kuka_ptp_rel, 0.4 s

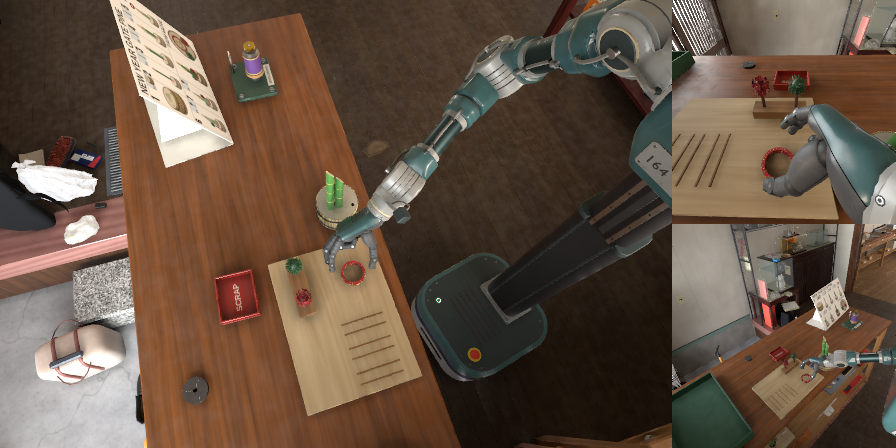R joints -12 39 -18 98 15 -23 72, 466 -217 59, 29 53 -79, 89 -45 3, 76, tips 15 2 124, 24 92 125, 6 92 125, -10 40 66, -22 39 60. Torso joints 874. Base. Camera 655 35 968, -21 -36 -91, -88 48 1

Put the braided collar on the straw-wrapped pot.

PTP_REL {A1 1.23, A2 0.83, A3 -1.38, A4 -0.63, A5 1.61, A6 -0.40, A7 0.94}
